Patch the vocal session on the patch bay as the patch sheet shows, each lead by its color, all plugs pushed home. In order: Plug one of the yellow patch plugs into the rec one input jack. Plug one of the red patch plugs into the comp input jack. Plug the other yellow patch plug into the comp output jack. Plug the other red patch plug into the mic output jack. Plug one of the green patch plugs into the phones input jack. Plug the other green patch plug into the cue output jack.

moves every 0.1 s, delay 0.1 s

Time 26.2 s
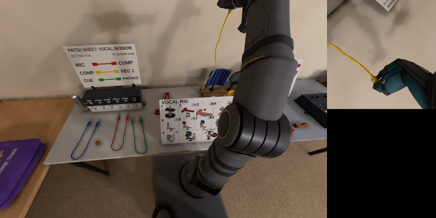C552 R563521388563528573424500565009t513526604i517548604m503548605e538546273 E495552

B498540501
B498549500
B497556500
B496562501
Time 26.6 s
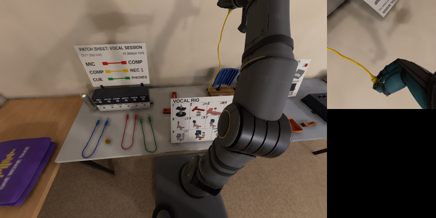C552 R563521388563528573424500565009t513526604i517548604m503547605e541546274 E495552

B496566501
B496569501
B496570501
B496569501
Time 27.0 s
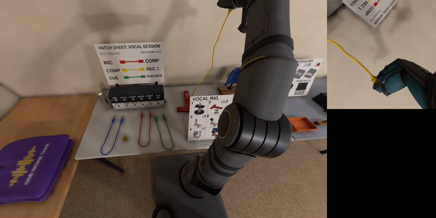C552 R563521388563528573424500565009t513526604i517548604m503547605e542546274 E495552

B497566500
B497561500
B497554501
B497546501
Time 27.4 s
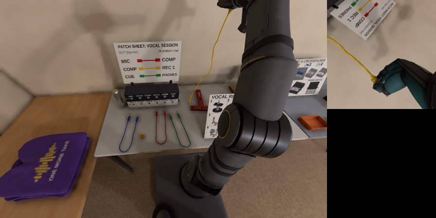C552 R563520388563528573424500565009t513526604i517548604m503547605e541546274 E495552

B498537500
B499527500
B499516500
hold
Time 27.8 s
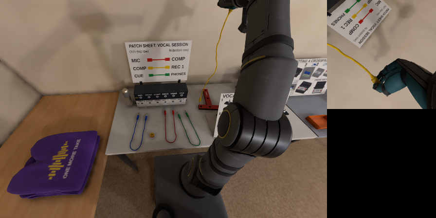C552 R563520388563528573424500565009t513526604i517548604m503547605e540546274 E495552

hold
Rt498510497
hold
hold
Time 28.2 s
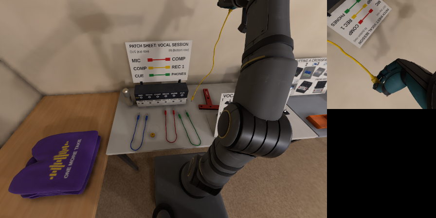C552 R563521388563528573424500565010t512526604i517548604m503547605e538546273 E495552

hold
hold
hold
hold
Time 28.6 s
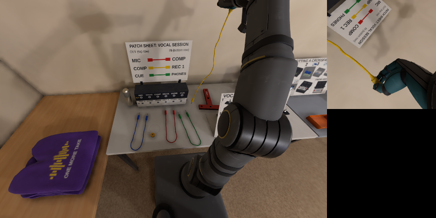C552 R563520388563528573424500565010t512526604i517548604m503547605e538546273 E495552

hold
hold
hold
hold
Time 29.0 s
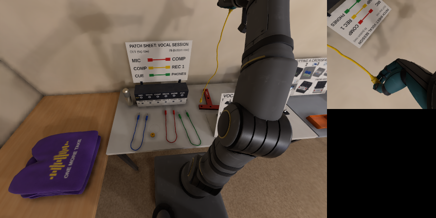C552 R563520388563528573424500565010t512526604i517548604m503547605e538546273 E495552

hold
hold
R501500497
R501500491
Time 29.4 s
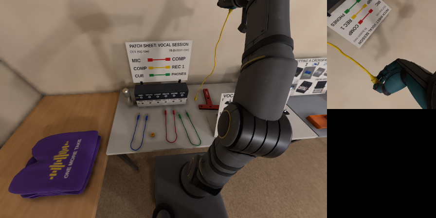C552 R563520388563528573424500565010t512526604i517548604m503547605e538546273 E495552

R503501482
R504501473
R505501463
R506502455t500512496i500494497
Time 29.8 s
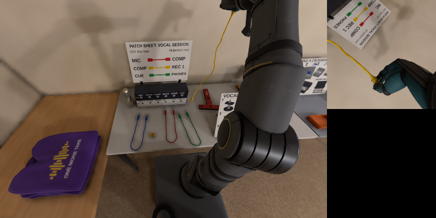C552 R564521381563528573424500565010t512526604i517548604m503547605e536545268 E495552

R506504452t501514496i500493497m501493497
R506508453t501515496i500492497
R505513457t501515495
R504518463
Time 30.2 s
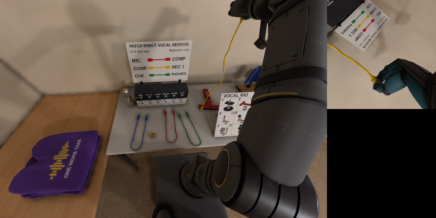C552 R565523364563527573424500565009t512526605i517547604m504547605e530546253 E495552

R499524471497499501500
R492529479495498502500
R481532488492496504500
R470533495490494505500e491506489
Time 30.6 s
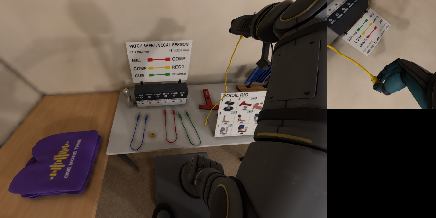C552 R564532353561530573423501564009t512526604i517547604m504547605e527550242 E495552

R459532502487493506500
R451531506486492506500
R446529509485491506500
R444528510485491505500
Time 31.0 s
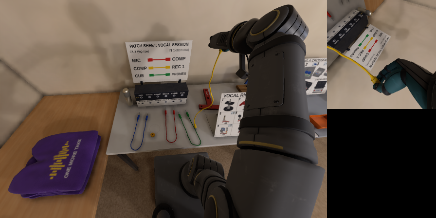C552 R549544354552545572418505557009t512526604i517547604m504547605e524551239 E495552

R444528510485491505500
R444529510485492504500
R445531510486492504500t501513496i500493497e499495514
R446532510486492503500t501515496e499494517
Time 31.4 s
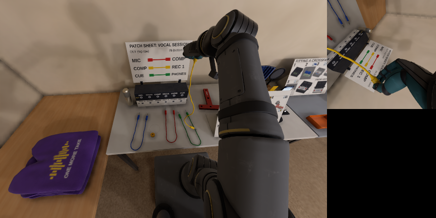C552 R528554357542561567412509547009t512526604i517547604m504547605e524550242 E495552

R447535510486492503500t501513496
R448537510486492503500t501515495
R450539509486492503500
R452541509487492502500
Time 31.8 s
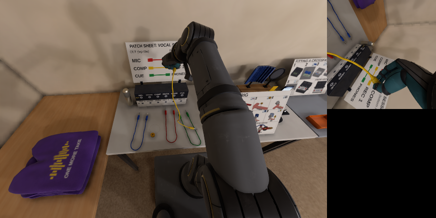C552 R508568360534573559408513536009t513526604i517547604m504547605e525548249 E495552

R453543509487492501500
R455545509487492501500
R457547508487492501500
R460549507487493501500
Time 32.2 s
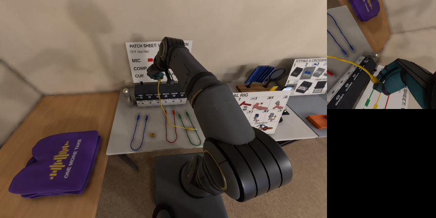C552 R491584363528582549405517525009t513526604i517548604m504547605e528546260 E495552

R462551507487493500500
R464553507487493499500
R466555507488492499500
R469557507488492499500
